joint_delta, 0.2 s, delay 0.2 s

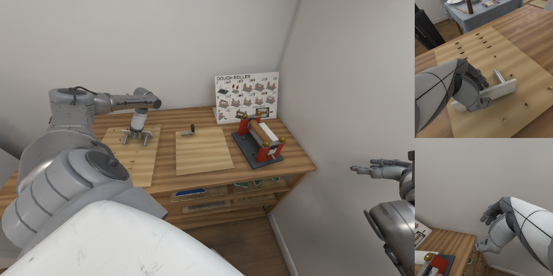R joints 27 35 -30 140 6 -101 111, 588 -185 308, 50 50 -71, 70 -71 -1, 50, tips 13 18 134, 25 84 135, 6 84 136, -11 84 132. L joints 26 80 -51 73 85 -91 -140, 386 765 59, 2 45 -89, 82 51 27, 26, tips 15 -30 134, 25 -71 136, 6 -72 136, -12 -73 131. Torso joints 851. Base. Head 36 47. Camera 120 50 689, 55 40 -73, 59 -81 0

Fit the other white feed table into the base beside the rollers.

R500500500500500500500499t500500500i500500500m500500500r500500500 L501491497486492503495498t500499501i500502500m500502500r500502500 B500500500 E499500
